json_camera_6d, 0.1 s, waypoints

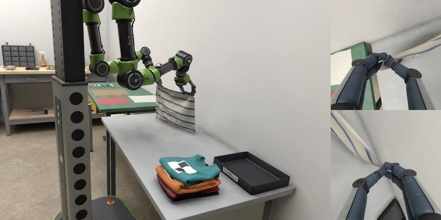R 159 -103 1518, 52 63 57, 82 -56 -12, 0, tips 0 -6 146, 12 3 148, -12 3 147. L -43 -193 1809, 44 72 54, 9 56 -82, 0, tips 0 5 143, 12 -5 145, -12 -6 145. Base. Camera 1372, 5 -96 -27
{"right": {"position": [0.159, -0.103, 1.518], "rotation": [-0.244, -0.532, 0.811, 0.818, -0.562, -0.123], "gripper": 0.000, "thumb": [0.000, -0.006, 0.146], "index": [0.012, 0.003, 0.148], "middle": [-0.012, 0.003, 0.147]}, "left": {"position": [-0.043, -0.193, 1.809], "rotation": [0.892, -0.411, -0.190, 0.086, 0.565, -0.821], "gripper": 0.000, "thumb": [0.000, 0.005, 0.143], "index": [0.012, -0.005, 0.145], "middle": [-0.012, -0.006, 0.145]}, "base": [0.000, 0.000, 0.000]}

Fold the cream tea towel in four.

{"right": {"position": [0.129, -0.073, 1.506], "rotation": [-0.246, -0.534, 0.809, 0.812, -0.569, -0.128], "gripper": 0.000, "thumb": [0.000, 0.009, 0.139], "index": [0.012, -0.010, 0.141], "middle": [-0.012, -0.008, 0.142]}, "left": {"position": [-0.073, -0.164, 1.797], "rotation": [0.916, -0.375, -0.139, 0.088, 0.527, -0.845], "gripper": 0.000, "thumb": [0.000, -0.002, 0.140], "index": [0.012, 0.002, 0.142], "middle": [-0.012, 0.000, 0.143]}, "base": [0.000, 0.001, 0.000]}
